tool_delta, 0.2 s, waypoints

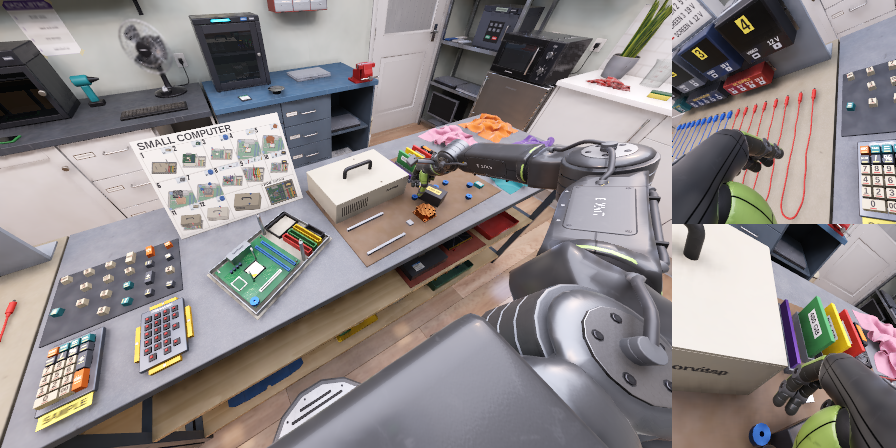R 295 515 636, 0 100 0, -3 0 100, 35, tips 15 22 125, 23 72 125, 6 72 125, -10 40 66, -21 39 60. L -568 352 -11, 0 100 0, 89 -1 -46, 96, tips 15 12 123, 21 -106 124, 4 -106 125, -13 -107 122, -28 -104 102. Base. Head -28 48. Camera 571, 0 74 67, 100 0 0

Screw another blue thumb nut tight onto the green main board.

R501500499500500500499t500500500l500500500 L500500500 B500500500
